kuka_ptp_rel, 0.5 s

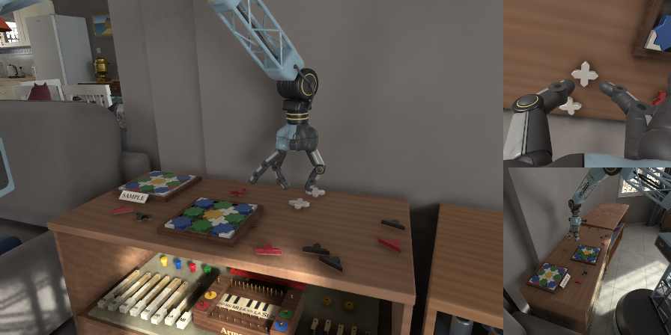R joints 40 61 -8 74 9 45 -125, 644 -571 71, 0 -1 -100, 26 97 0, 41, tips 0 -33 176, 30 124 157, 0 31 178, -30 124 157. Torso joints 510. Base. Camera -278 -477 422, 95 4 -31, 3 -100 -4

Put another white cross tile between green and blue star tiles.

PTP_REL {A1 -0.22, A2 2.37, A3 -0.58, A4 -1.16, A5 1.11, A6 -0.98, A7 1.06}
GRIP(42.0)
